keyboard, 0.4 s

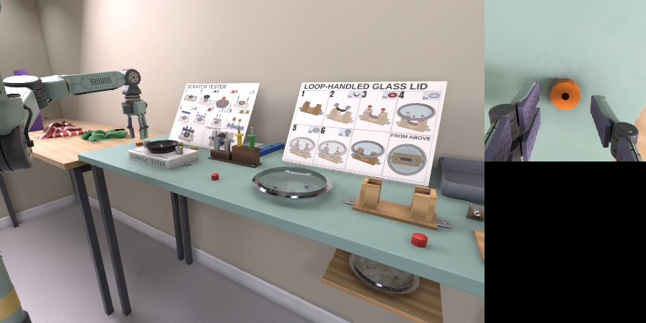R -476 224 1107, 0 100 0, -97 0 25, 48. Base. Camera 274, 0 31 95, 100 2 0

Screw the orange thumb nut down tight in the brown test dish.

> f21
